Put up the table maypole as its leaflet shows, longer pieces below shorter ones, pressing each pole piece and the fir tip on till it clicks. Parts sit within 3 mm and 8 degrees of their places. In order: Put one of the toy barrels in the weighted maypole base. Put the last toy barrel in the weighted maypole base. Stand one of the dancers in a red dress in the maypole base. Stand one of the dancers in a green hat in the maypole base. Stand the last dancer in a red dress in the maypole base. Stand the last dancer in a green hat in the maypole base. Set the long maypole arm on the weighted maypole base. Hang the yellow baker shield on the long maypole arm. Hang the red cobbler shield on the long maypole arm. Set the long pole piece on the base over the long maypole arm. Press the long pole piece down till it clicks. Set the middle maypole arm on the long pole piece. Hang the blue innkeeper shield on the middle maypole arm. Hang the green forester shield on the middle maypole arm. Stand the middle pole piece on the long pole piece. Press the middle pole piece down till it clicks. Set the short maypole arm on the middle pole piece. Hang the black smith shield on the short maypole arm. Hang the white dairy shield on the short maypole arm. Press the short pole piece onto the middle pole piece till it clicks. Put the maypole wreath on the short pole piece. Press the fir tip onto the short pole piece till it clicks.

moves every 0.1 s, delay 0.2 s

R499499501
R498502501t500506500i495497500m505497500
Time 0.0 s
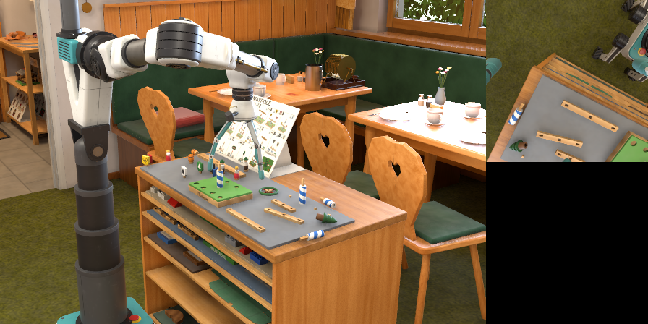C519 R498652686500600500446500584175t500404700i583548700m417548700e461551610

R498507501t500512500i490494500m510494500
R498508501t500512500i490494500m510494500
Rt500511500i491495500m509495500
Rt500511500i490495500m510495500
Rt500511500i491495500m509495500
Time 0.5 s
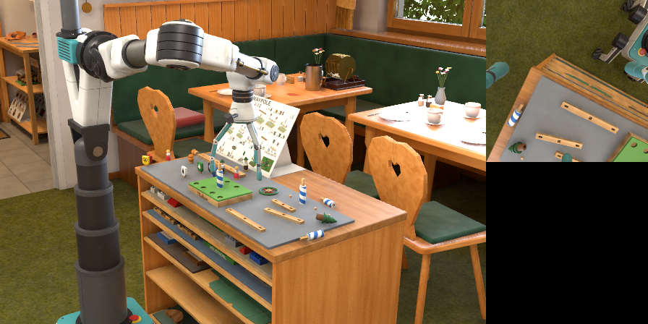C519 R498654686500600500446500584154t500417700i572542700m428542700e462552610

Rt500511500i491495500m509495500
Rt500511500i491494500m509494500
Rt500511500i491494500m509494500
Rt500511500i490494500m510494500
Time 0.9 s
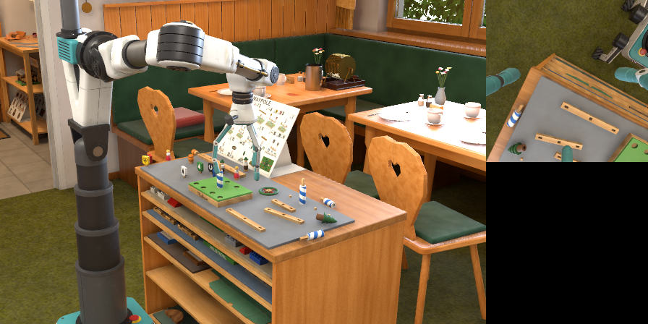C519 R498654686500600500446500584126t500432700i561535700m439535700e462552610

R498498502t500511500i490495500m510495500
Rt500511500i490495500m510495500
R498498502t500512500i490494500m510494500
Rt500512500i490494500m510494500
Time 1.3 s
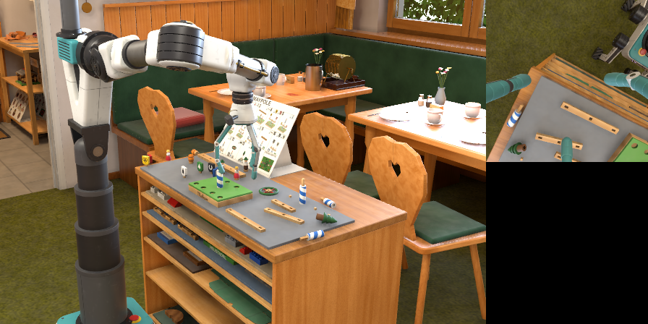C519 R498654686500600500446500584097t500446700i548528700m452528700e462552610

Rt500512500i490494500m510494500
Rt500512500i489494500m511494500
Rt500512500i489494500m511494500
Rt500506500i489494500m511494500
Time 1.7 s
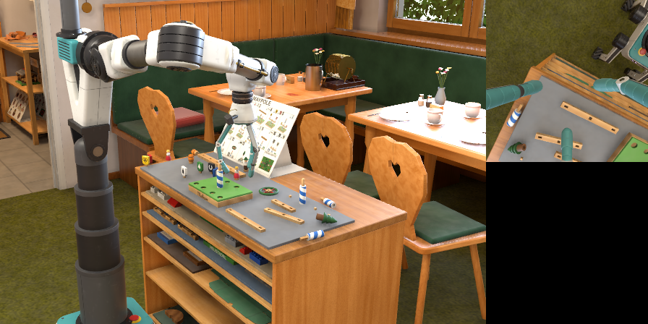C519 R498654686500600500446500584067t500462700i535520700m465520700e462552610

Rt500505500i495497500m505497500
R499498502t500503499i497498499m503498499
Rt500513497i487493496m513493496e497499500
Rt500501500i499499500m501499500
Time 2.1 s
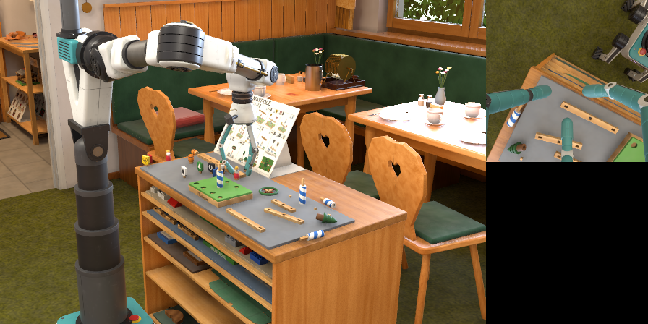C519 R498654686500600500446500584043t500472700i524514700m476514700e462553610

Ri502501501m498501501e495500500
Re494501500
R498498501e493503500
Re493504499
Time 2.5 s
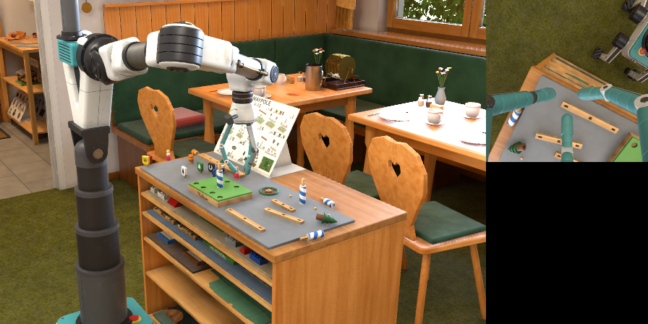C519 R498654686500600500446500584038t500475699i522513699m478513699e461553610

Re492505499
Re491506500
Re490508500
Re490509500
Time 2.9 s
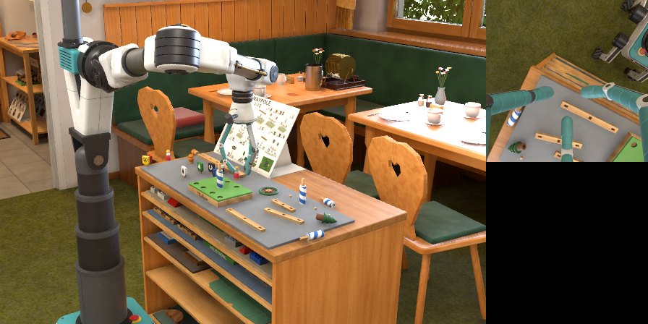C519 R498654686500600500446500584039t500474700i523513699m477513699e459555611

Re489510500
Re489512500
Re488513500
Re488515500
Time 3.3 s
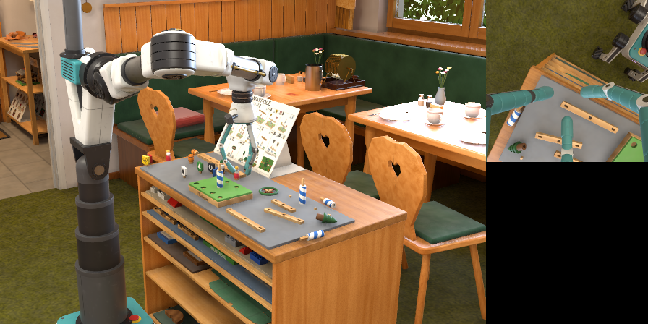C519 R498654686500600500446500584039t500474700i523513699m477513699e456558611

Re488515500
Re488516500
Re488516501
Re489518501
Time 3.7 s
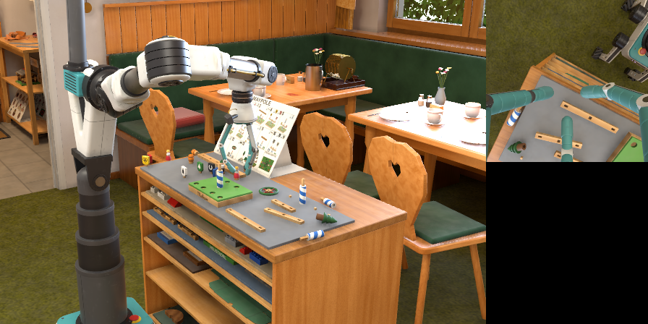C519 R498654686500600500446500584039t500474700i523513699m477513699e453563612

Re489518501
Re489519501
Re490518501
Re491517501
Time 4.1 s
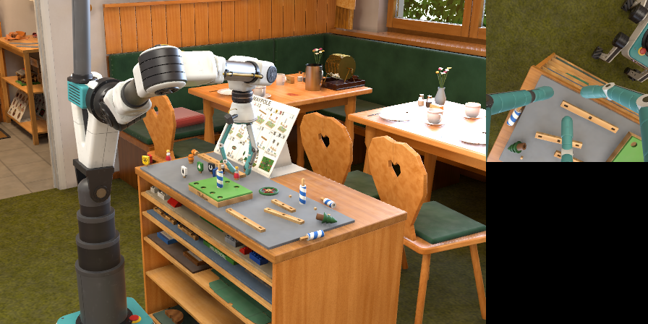C519 R498654686500600500446500584039t500474700i523513699m477513699e450568612

R498499500e492516501
Re493516501
Re494515501
R499500501e495513501
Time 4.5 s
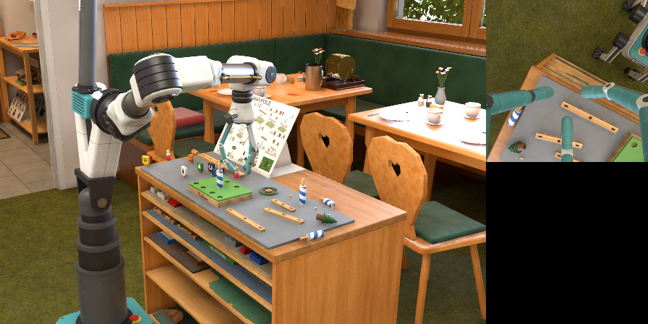C519 R497654686500600500446500584039t500474700i523513699m477513699e447573613

Re497511501
hold
Re498508500
hold
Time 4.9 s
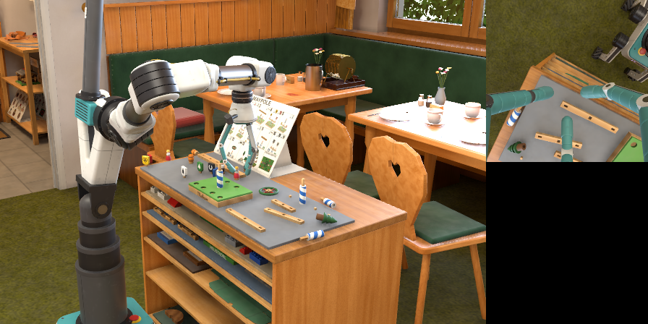C519 R498654686500600500446500584039t500474700i523513699m477513699e445576614

hold
hold
hold
hold
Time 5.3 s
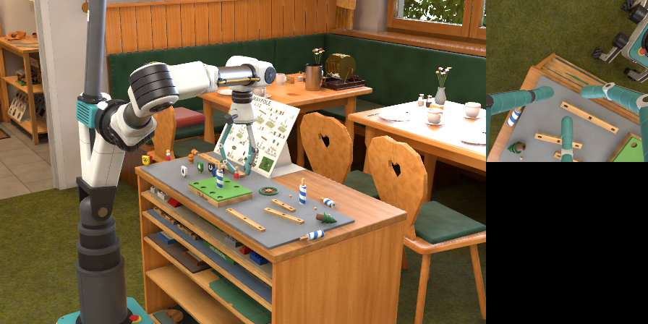C519 R498654686500600500446500584039t500474700i523513699m477513699e445577614

R499500500
R499500499500499500500
R500499497501498500500
R501499495501497500500
R502499494502496499500e498515490
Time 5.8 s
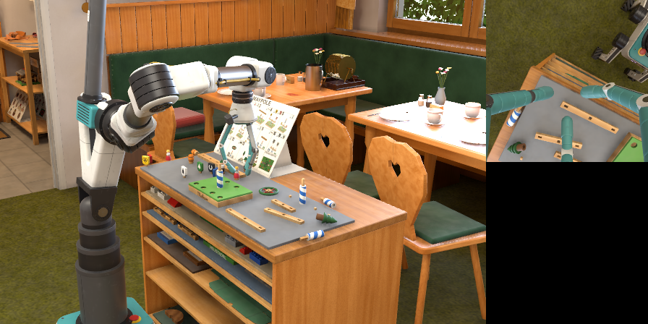C519 R498654686500600500445500584039t500474700i523513699m477513699e445577614

R503500492503495499500e497520488
R504501490503494499500e498523487
R505502489503493500500e499525487
R505503489504491500500e499528487
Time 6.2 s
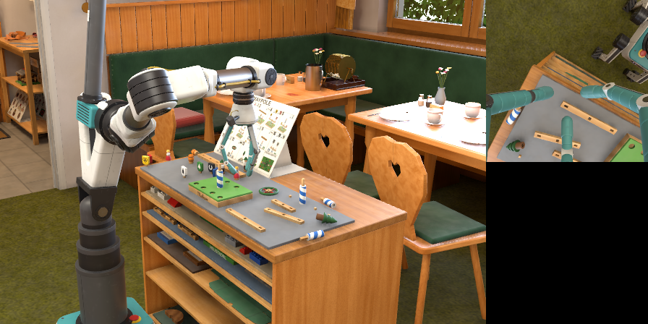C519 R499654684500600503442498581039t500474700i523513699m477513699e444582611

R506504489504489500500e499531486
R506505488505487499500e500533487
R507507490505486499500e503535488
R508508491505485499500e505537489
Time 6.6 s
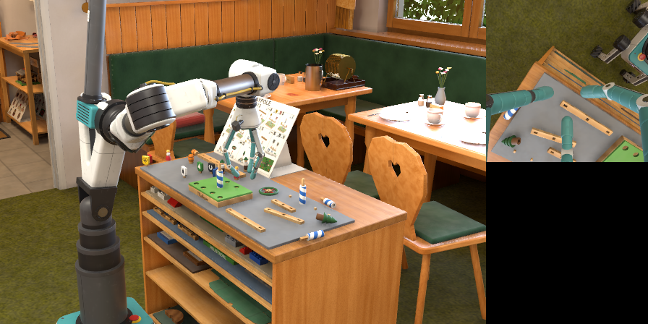C519 R501656680500600508433494574039t500474700i523513699m477513699e443592606

R509509493504483499500e509538492
R509509495504481499500e511538494
R510509498504480499500e513537496
R510509500504478499500e516535499
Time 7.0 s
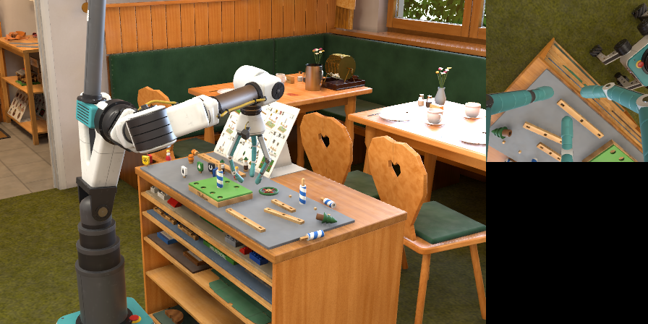C519 R504659678499599513421491561039t500474700i523513699m477513699e446604603

R511509503503477498500e519534502
R512507505502476498500e521531504
R513506507502476497500e523528507
R513504509501475497500e525525509
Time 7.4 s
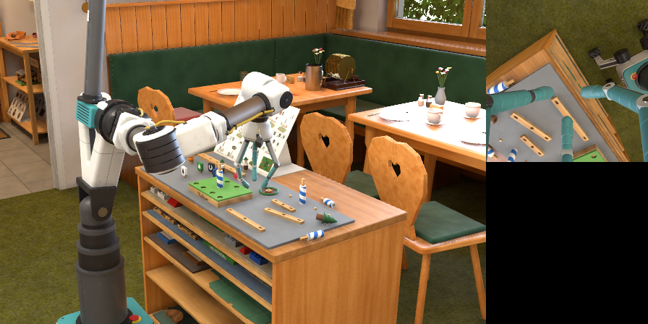C519 R508662678496598517409489539039t500474700i523513699m477513699e452615604

R514502510500475496500e525521510
R514499510499475496500e526515512
R514497510498475496500e525510512
R513495510498476496500e524506512
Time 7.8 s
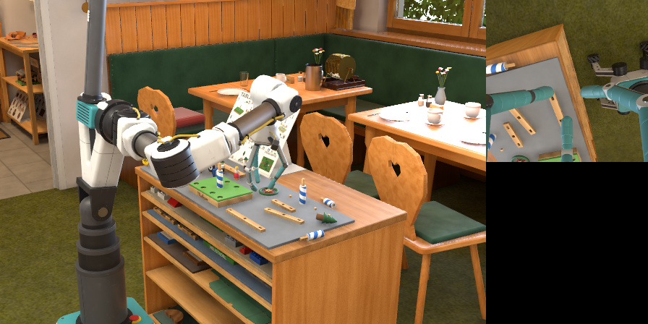C519 R512664680494598517401492512039t500474700i523513699m477513699e460623607

R513493509497477496500e523502513
R513491508496478496500e522500513
R512489507496479496500
R511488506495481496500
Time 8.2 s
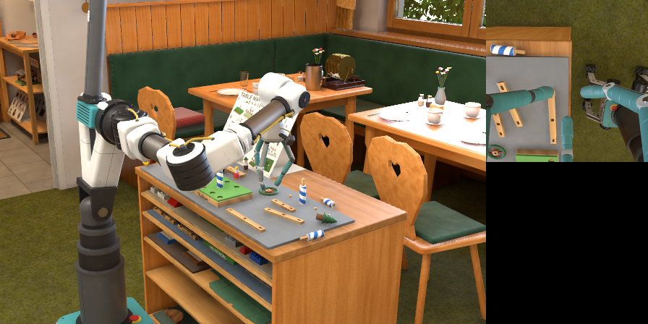C519 R517662683494599513401496485039t500474700i523513699m477513699e468624612

R510487505495482496500
R509487504495484496500
R508487503496486497500e512493509
R507488502496488497500e509493508
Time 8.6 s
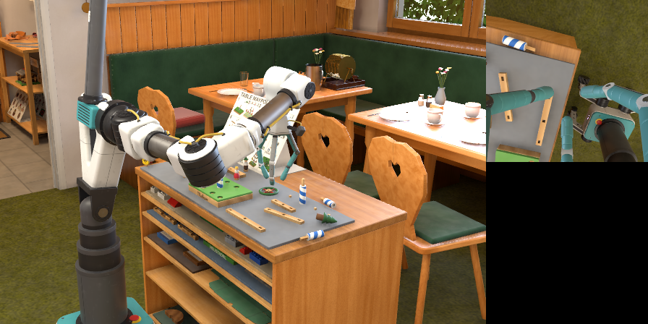C519 R522659684496600507407499464039t500474700i523513699m477513699e474622616

R505488501496490497500e508494507
R504490501496492498500
R503492501497494498500
R502494501
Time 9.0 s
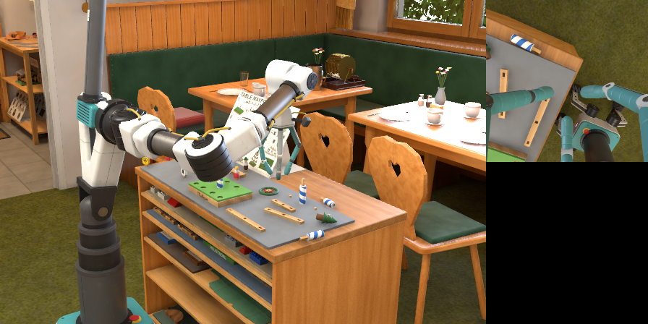C519 R524655684499600502413500451039t500474700i523513699m477513699e478620619

R500496500499498499500
hold
hold
hold
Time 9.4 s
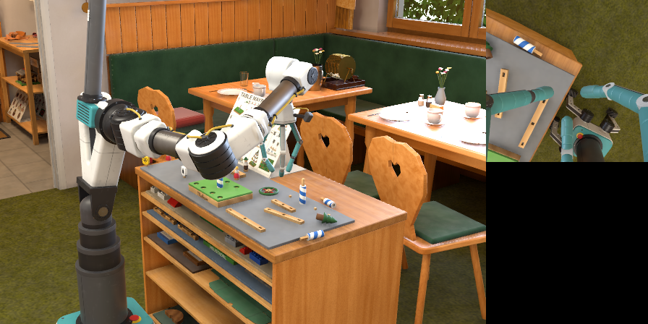C519 R526654684500600500415500448039t500474700i523513699m477513699e479620620

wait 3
R498498500
hold
hold
B500502500
B499508502
B499516504
B498525507
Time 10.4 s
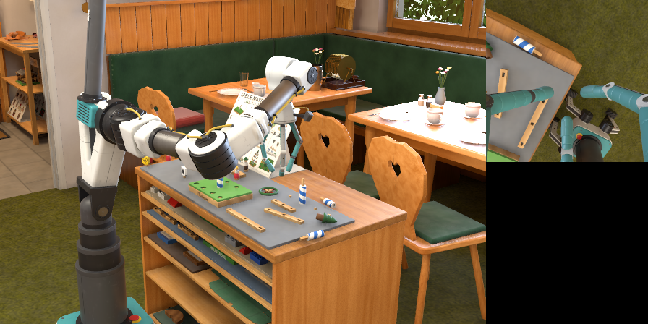C519 R525654684500600500415500448039t500474700i523513699m477513699e478620621

B498533509
B497540510
B497546512
B496552514
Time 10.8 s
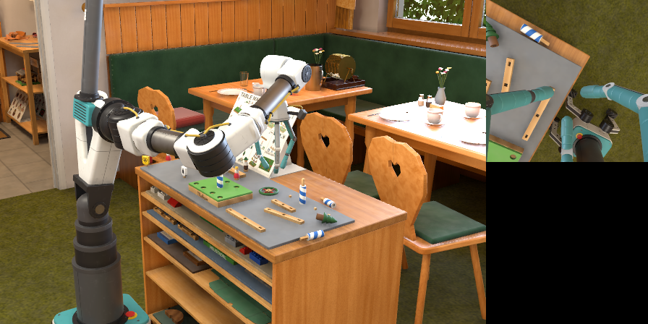C519 R519654697500600500416500446039t500474700i523513699m477513699e473620635

B495557515
B495562516
B495565518
B494568518
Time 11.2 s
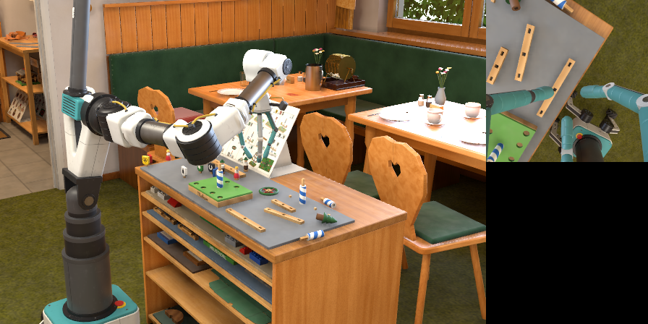C519 R506654722500600500419500442039t500474700i523513699m477513699e462620659

B494569518
B494570519
B494569519
B495568518
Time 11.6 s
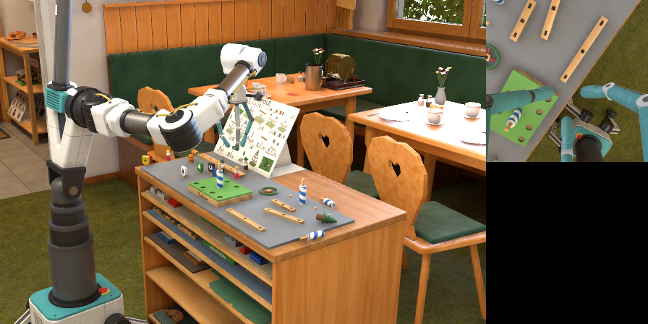C519 R487654753500600500422500438039t500474700i523513699m477513699e447620687

B495565517
B495561516
B495557515
B496552514
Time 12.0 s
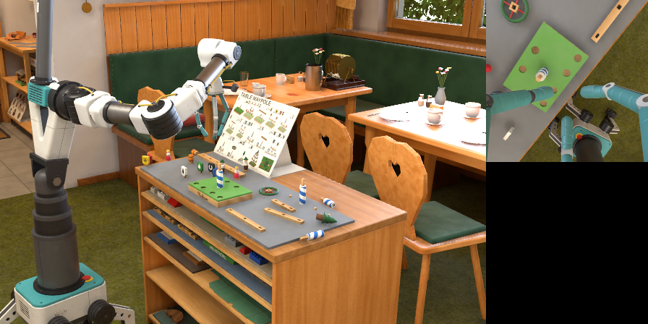C519 R467654783500600500425500433039t500474700i523513699m477513699e431620713

B497545512
B497538510
B497531508
B498524507
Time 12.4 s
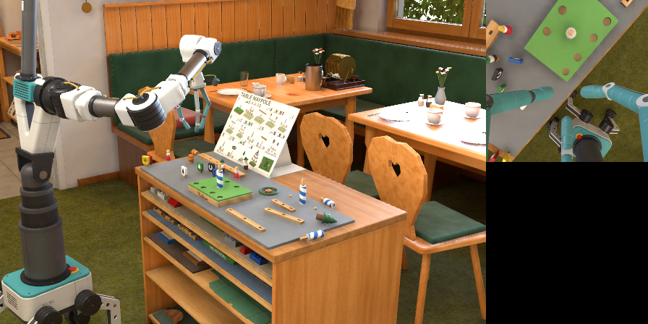C519 R451654804500600500428500431039t500474700i523513699m477513699e419620731

B499515504
B500507502
hold
hold
